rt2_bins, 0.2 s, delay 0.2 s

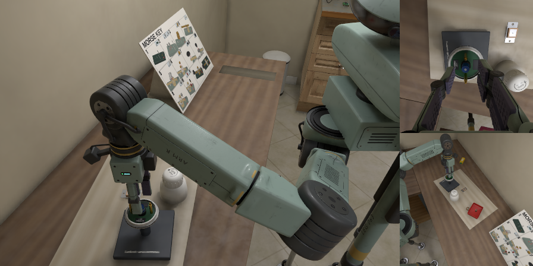R 684 174 154, 0 0 -100, -1 -100 0, 38. Base. Camera 553 578 664, 0 -77 -63, -100 0 0

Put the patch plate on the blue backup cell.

0 143 96 128 128 128 128 174 128 128 128
